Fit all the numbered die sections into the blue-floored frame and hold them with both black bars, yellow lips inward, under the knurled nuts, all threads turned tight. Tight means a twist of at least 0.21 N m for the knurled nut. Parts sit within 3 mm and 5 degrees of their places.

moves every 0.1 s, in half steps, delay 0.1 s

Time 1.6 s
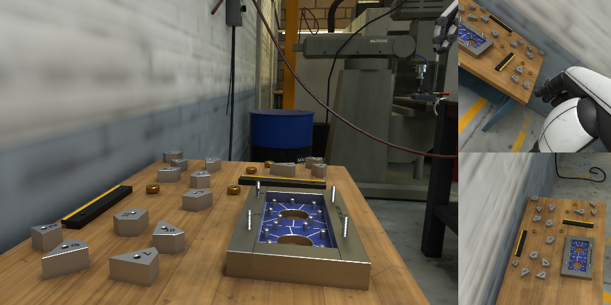C512 R647480463500600499403500523136t521485675i530648677m506649678r482650673l460647646e708424361

hold
B503500500
B512499501
B524498503
B536497504
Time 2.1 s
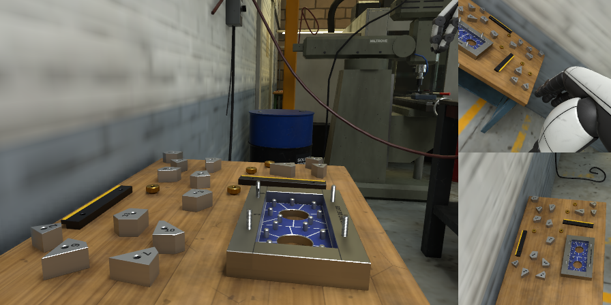C512 R645480464499600500403500522136t521484675i530648677m506649678r482650673l460647646e706424361

B546497505
B553496506
R497500499 B558496506
B563496506
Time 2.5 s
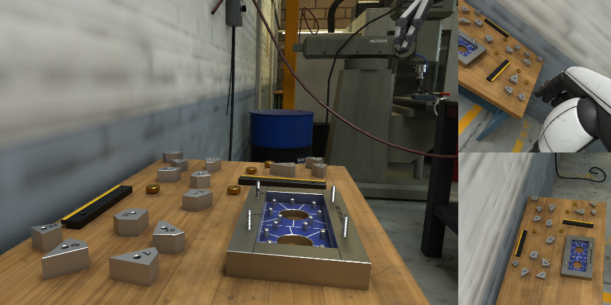C512 R622480469500600499402500521136t521484675i530648677m506649678r482650673l460647646e688424366

B564496507
B562496507
B558496506
B553496506
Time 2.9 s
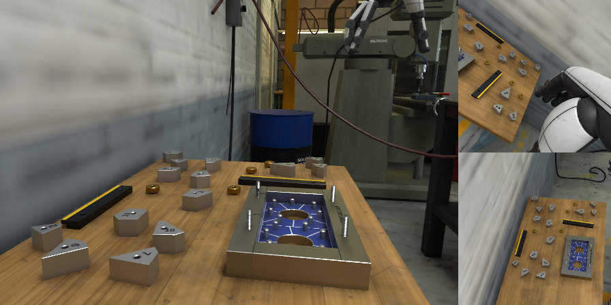C512 R593480475500600499402500519136t521484675i530648677m506649678r482650673l460647646e661424374

B545497505
B536497504
B524498503
B512499501
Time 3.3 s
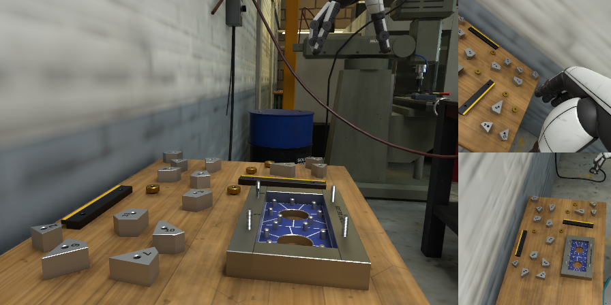C512 R574480478500600499402501517136t521484675i530648677m506649678r482650673l460647646e641424379

hold
hold
hold
hold
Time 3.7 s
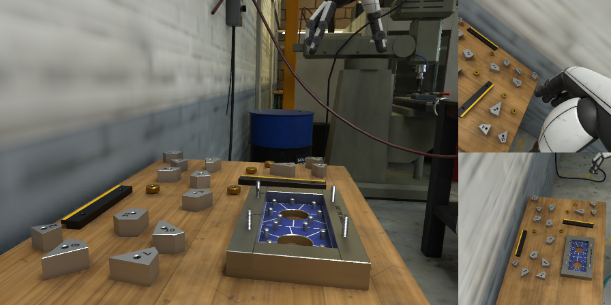C512 R573480478500600499402500517136t521484675i530648677m506649678r482650673l460647646e638424379

hold
R500510500e500512500
R500526500e500528500
R501538498e500540500
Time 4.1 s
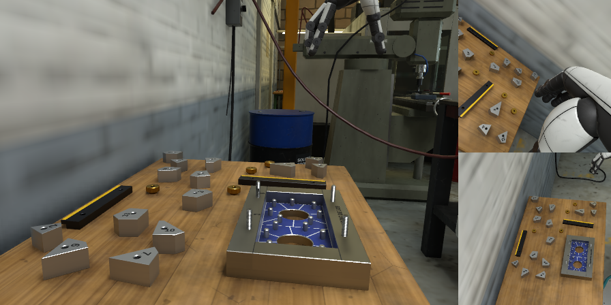C512 R573482479500600499402500517136t521484675i530648677m506649678r482650673l460647646e638424379

R501536498e500538500
R500524500e500528500
R500508500
hold
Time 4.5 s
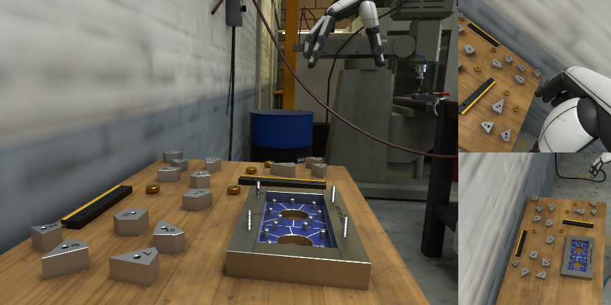C512 R573489479500600499402500517136t521484675i530648677m506649678r482650673l460647646e638432379

hold
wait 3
Ri501500500r500495501
Ri502500500m501500500r500467498l502482507
Ri503500500m502500500r502419471l506440504
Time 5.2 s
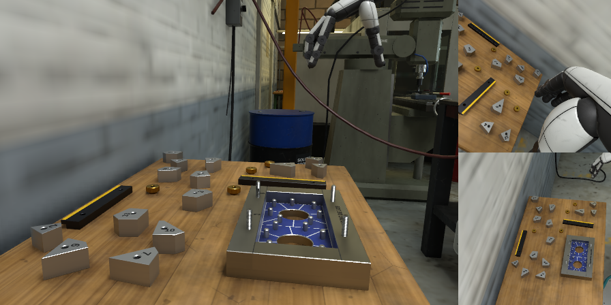C512 R573489478500600499402500517136t521484675i530648677m506649678r482649673l460647646e638432379

Rm503500500r503418436l510413472
Rr503450428l508433436
Rr502488454
Ri501500500l501498470
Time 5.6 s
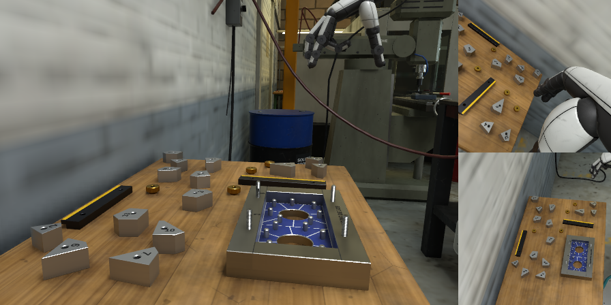C512 R573489478500600499402500518136t521484675i533648677m509649678r485557612l470557619e638432379

Rr500501495l500502490
R497502497500502500500t500504501i500493501m500496500r500500497l500501494
R487508489500508500500t500509501i500488501m500491500
R468516475500516500500t500511501i500486500m500488500
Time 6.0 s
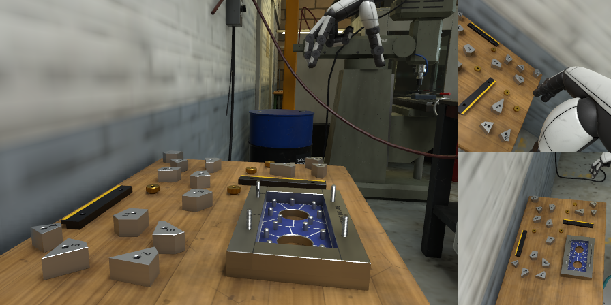C512 R572489478500600499402500518136t521485675i534646678m509648678r486557594l470555586e639432379

R445530457500528500500t500513500i500489500m500488500
R431538444502536501500t500512500i500488500m500488500
R430540442502538501500t500512500i500487500m500488500
R433536446503534503500t500513500i500488500m500488500
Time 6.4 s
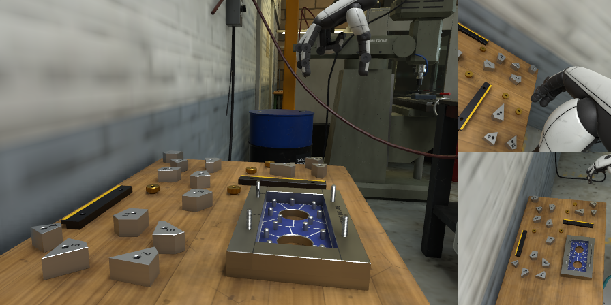C512 R562495470501600499407501537108t522501676i533629678m509633678r486557594l470555585e643433372

R437534451501532504500t500512500i500488500m500488500
R439532452501532502500t500511500i500488500m500488500
R442530454502530501500t500510500i500495500m500488500
R442532454503530503500t500509500i500495500m500495500
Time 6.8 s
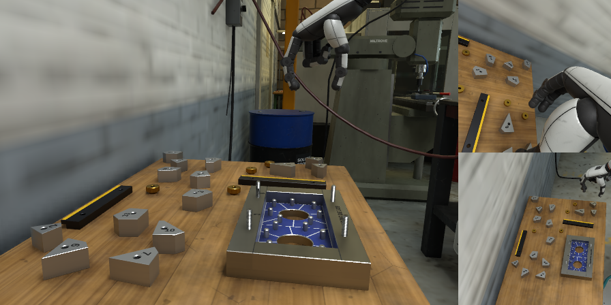C512 R548503459501600499420502560077t522516677i533612678m509617678r486557594l470555585e649434369

R442532454501530504500t500503500m500495500
R440530456501530502500t500503500m500497500
R440532454501530502500t500501500m500498500
R434536450501534502500t500499500
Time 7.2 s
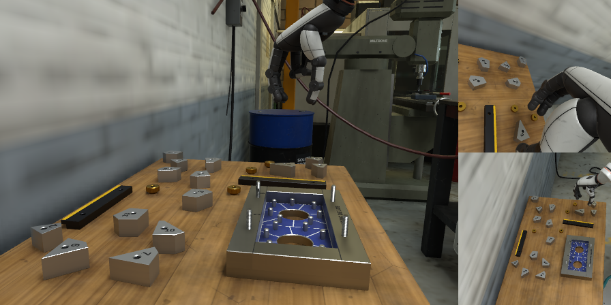C512 R535510450500600500436500577064t522523677i533608678m509609678r486557594l470555585e649433374

R426540443500538500500t500501500i500499500m500499500
R417544440498542501500t500507499i500496499m500496499r500500498l500501497
R411550433498546501500t500501500i501500500m500499500r500500501l501500500
R408552430498548501500t499500500i500502500r500500501
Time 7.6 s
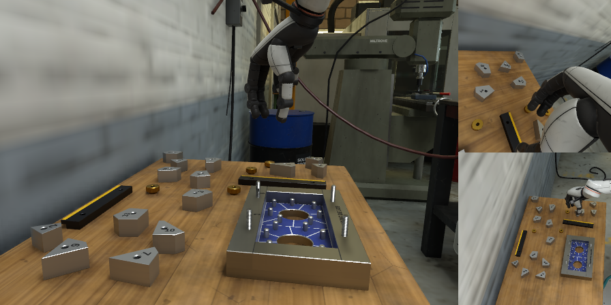C512 R519519437500600500461500592060t522526676i533606678m509607678r486557593l470555584e635432382

R411550431500546500500t500497501l500500501
R412548435500544500500t500499500
R417546438498542501500
R424546442496540501500
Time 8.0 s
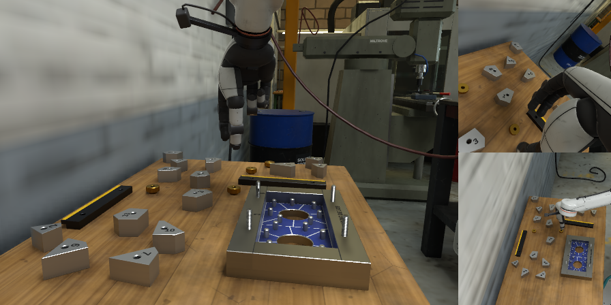C512 R498530422500600502496498600061t521525677i533608678m509607678r486557594l469555585e606438383

R442544456498532501500l501500500
R461542471498520501500
R482530486
R498520499496502501500
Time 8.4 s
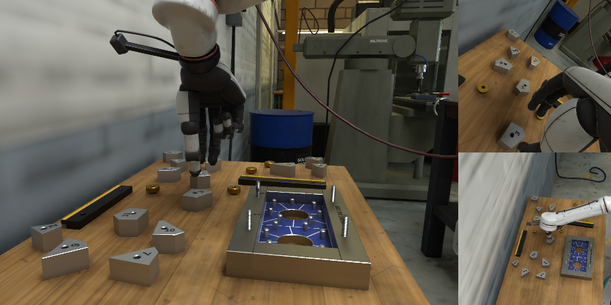C512 R485540412501600502521498598061t521525676i533608678m509607678r486557594l470556585e584450379

hold
R503502503
hold
hold
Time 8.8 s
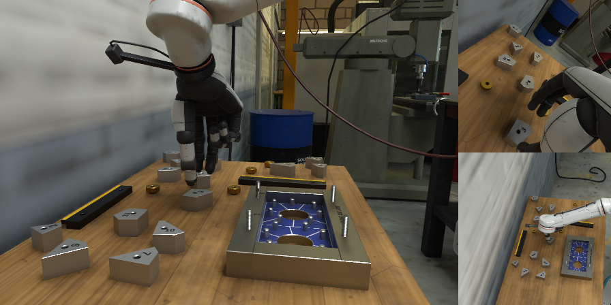C512 R484543411500600500522499598061t521525676i533608678m509607678r486557594l470556585e583451379

hold
hold
R503496503
hold
hold
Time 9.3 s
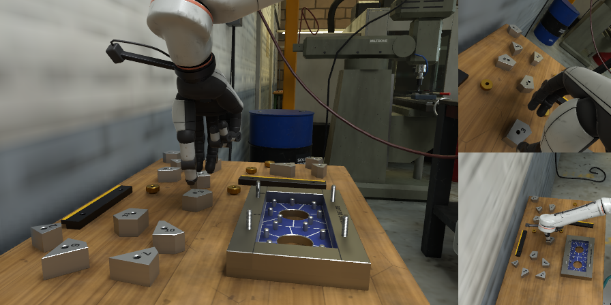C512 R484543412500600500522500598061t521525676i533608678m509607678r486557594l470556585e583451380

hold
R502506499t500502500i500499500m500499500
R499514498t500506500i500497500m500497500r500501497l500500498
R499520498502502501500t500502500i500499500m500499500r500500499l500499500
R500524500t500499500m500501500r500500501l500500501
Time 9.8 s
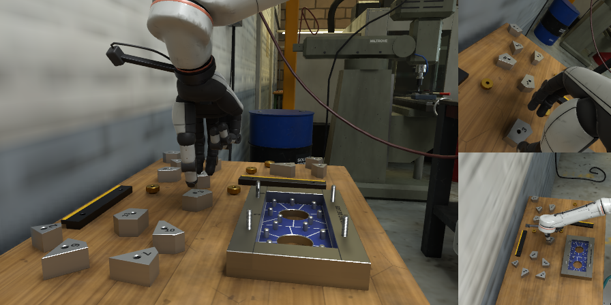C512 R484544411500600500522500598058t521527676i533607678m509606678r486557593l470556584e582451380

R500532500r500500502
R500536500
R502532499
R502522501
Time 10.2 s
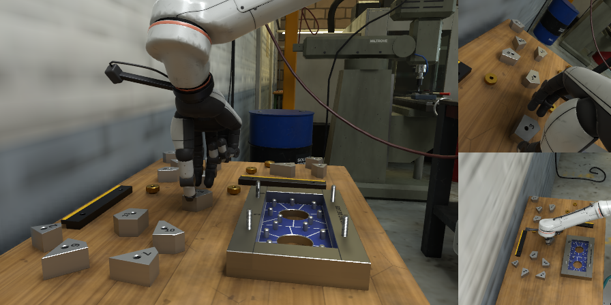C512 R484551411500600501523499597059t521526676i533607678m509607678r486557594l470556585e580453379

R502510501
hold
hold
Rt500503500i500498500m500497500
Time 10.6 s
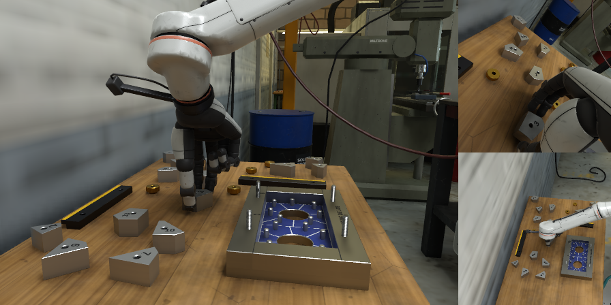C512 R484555411500600501523499597059t521526676i533607678m509607678r486557594l470556585e579454379

Rt500505500i500495500m500495500
Rm500495500
Rt500504500i500496500m500495500
Rt500503500i500496500m500495500
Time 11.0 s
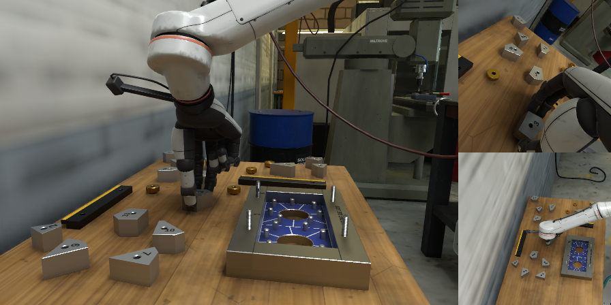C512 R484555411500600501523499597050t521531676i533602678m509602678r486557594l470556585e579454379

Rt500503500i500496500m500495500
Rt500499500i500496500m501500500
Ri500496500
Ri500496500
Rt500505499i500499499m499497499r500500499l500500499
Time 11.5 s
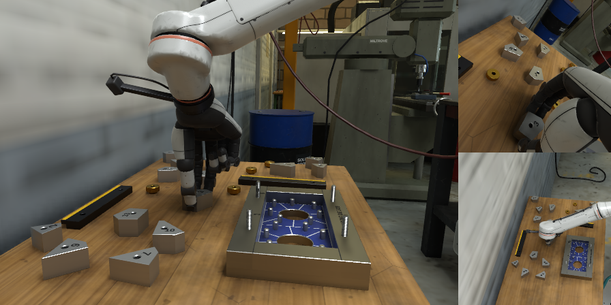C512 R484555411500600501523499597046t521531677i534597678m509600678r486557594l470556585e579454379

Rt501515498i499495499m499492498r500500496l501500497
Rt502524495i499490498m499488497l501501496
Rt502525494i499488497m500488496r500500496l501501496
R502496501t502525494i499487497m500487496r500500496l501501496
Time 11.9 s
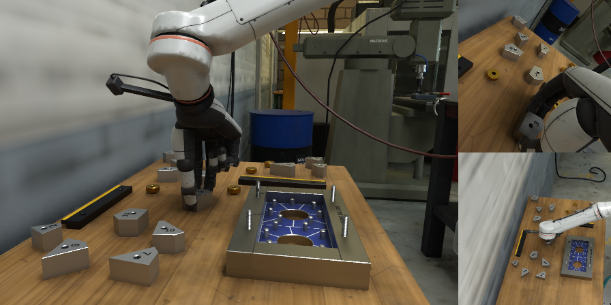C512 R484555411500600501523499597042t521534676i533596678m509598678r486557591l470556582e579454379

R502494501m500487496r500500496
R501484502r500501496l500501497
R502470501m499487496r499501496l500501497
R505448496
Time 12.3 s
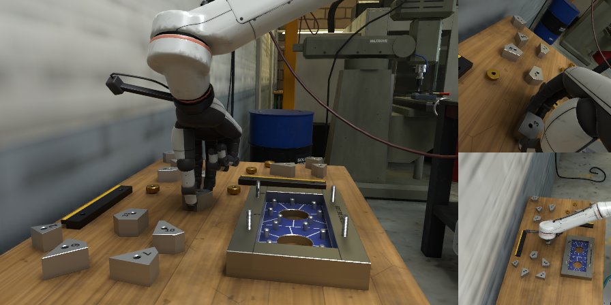C512 R484554411500600501523499597041t522534677i534595678m510598678r486557586l470557578e580454379

R509430489r499501496l500501497
R521424469500498500500
R537434446499494498500r500501497l500501497
R553456419499492498500r500502498
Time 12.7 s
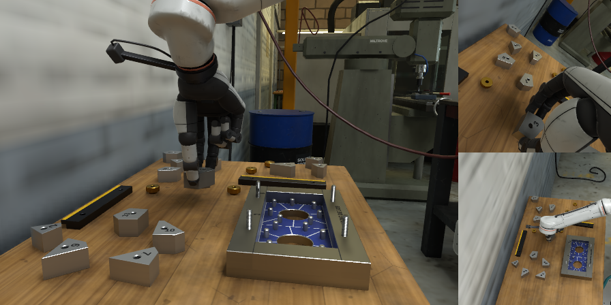C512 R486541408499600501522499598041t522534677i534595678m509598678r486559582l469559574e585450378

R562476402500490500500
R567492397500490500500
R567496397499490498500
R568498399499490498500
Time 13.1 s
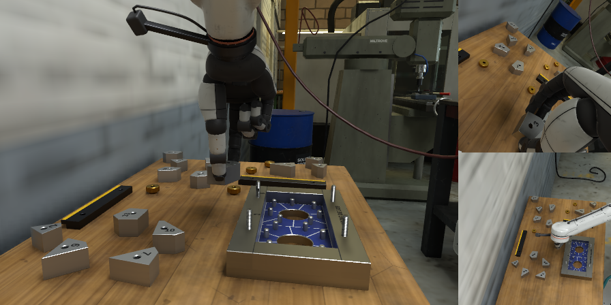C512 R496535391499600501516499599041t522534677i534595678m509598678r486560580l469559572e598442373

R564498402498490499500
R554498419497492497500
R542498441497494497500
R524500466
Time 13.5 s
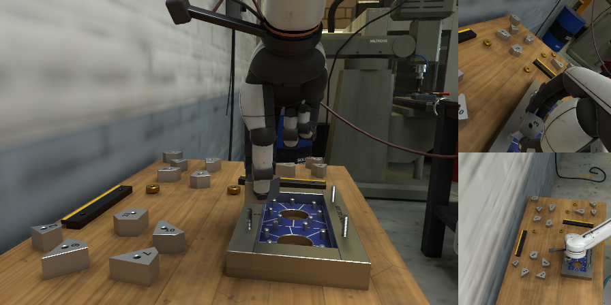C512 R511535367499600502508498600041t522534677i534595678m509597678r486560580l469559572e607439369

R511498487
hold
hold
hold
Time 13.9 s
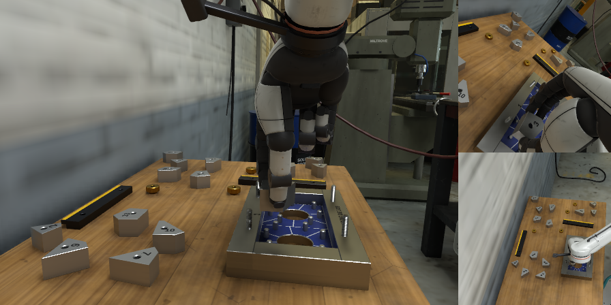C512 R514535362500600501507499600041t522534677i534595678m509597678r486560580l469559572e608438368

R501500502
R500504500
R499506498500502500500
R499506498
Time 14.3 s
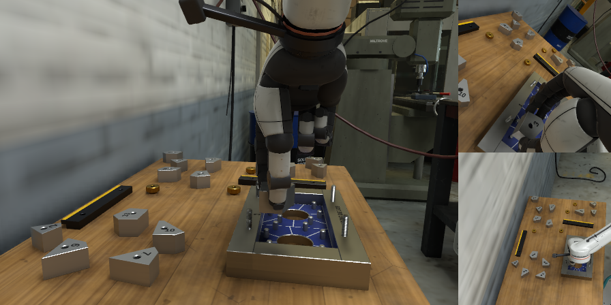C512 R514536362500600501507499600041t522534677i534595678m509597678r486560580l469559572e608438368

R500506500
R502506501
R502506501
R502506501
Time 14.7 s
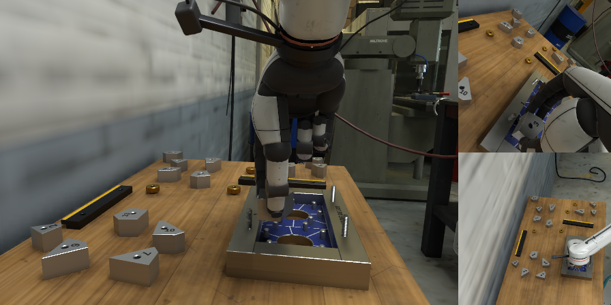C512 R514538361500600501508499600041t522534677i534595678m509597678r486560580l469559572e606439367

R502506501
R502508501
R502508501
R502508501
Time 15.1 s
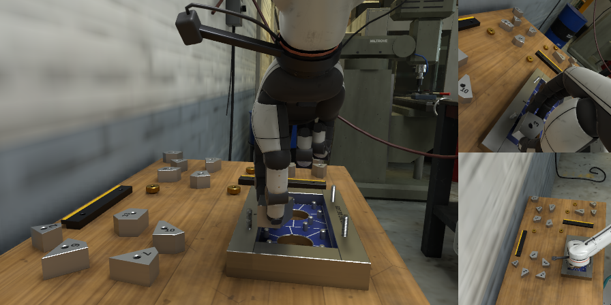C512 R513541361500600501508499600041t522534677i534595678m509597678r486560580l469559572e606439367

R503506503
R503506503
R502506501
R501506502
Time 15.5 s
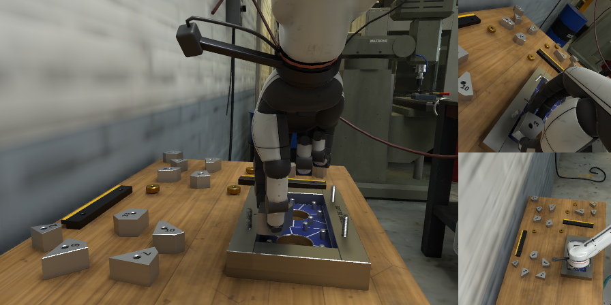C512 R514543361500600501507499600041t522534677i534595678m509597678r486560580l469559572e605440366

R501504502
R502504501
R502504501
R502506501
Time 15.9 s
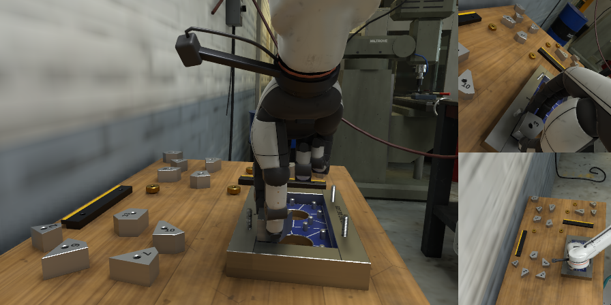C512 R513545361500600501507499600041t522534677i534595678m509597678r486560580l469559572e604440366

R500506500
R500504500
hold
hold
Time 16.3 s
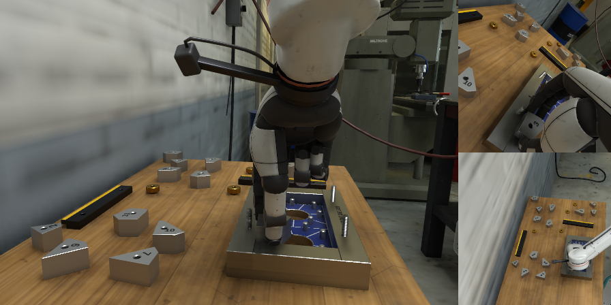C512 R513548361500600501508499600041t522534677i534595678m509597678r486560580l469559572e603441365

Rt501524494i498489497r500501499
Rt500512498i499495499m500494498
Rt500499500i501500500m500500501r500499500
R502494501i500501500m500501500r500499500
R502492501t500499500i500502500m500502500
R502486501t500499500i500502500m500502499
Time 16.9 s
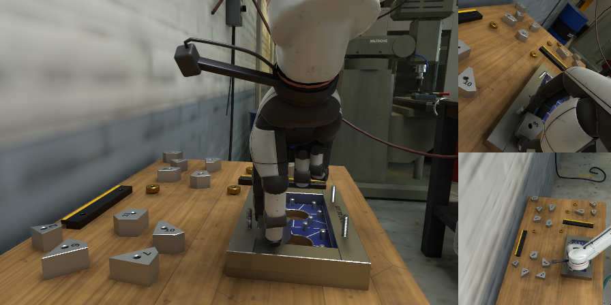C512 R513547361500600501508499600045t521532677i534596678m509599679r486560580l469559572e603441365

R502478501500502500500t500494500i500508500m500506500r500498503l501498504
R498466501t500496500m500506500r500498509l500498504
R487458499499502502500i500506500m500504500r500498507l501497505
R467468493499506504500i500502500l501499506
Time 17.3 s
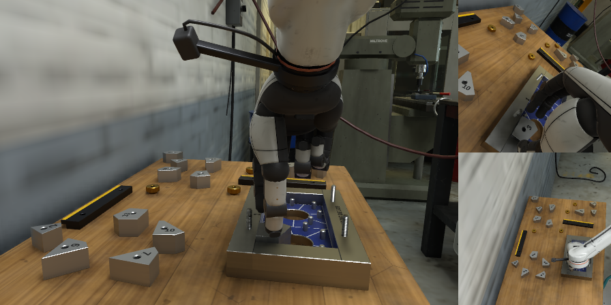C512 R513543361500600501508499600054t521528677i534603678m509604678r486558584l469557575e604440366

R442482485502510506500r500500503
R416494475502514508500r500500503l500500504
R399498472501518510500r500500503
R395500471501518512500r500500503l500500503
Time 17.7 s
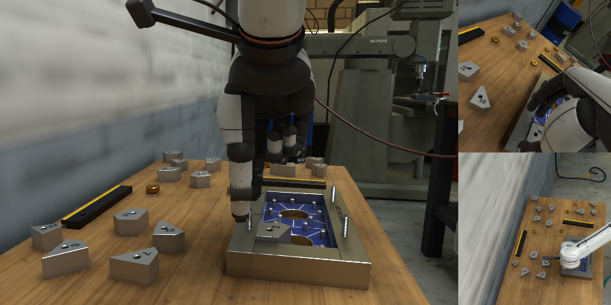C512 R500538357495600502515499599056t521528677i534605678m509605678r486557590l470556581e596445362

R399502474501516512500r500500503
R417506477501514510500l501500502
R439512483500510508500
R464524489500506508500
